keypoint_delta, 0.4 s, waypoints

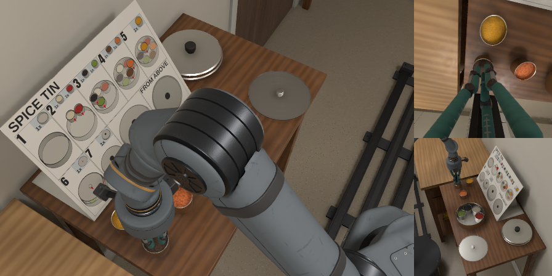R -106 859 295, 0 100 0, -36 0 93, 12. Camera 914, 0 85 53, 100 0 0

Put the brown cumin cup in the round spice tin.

R499512500510499479494500520
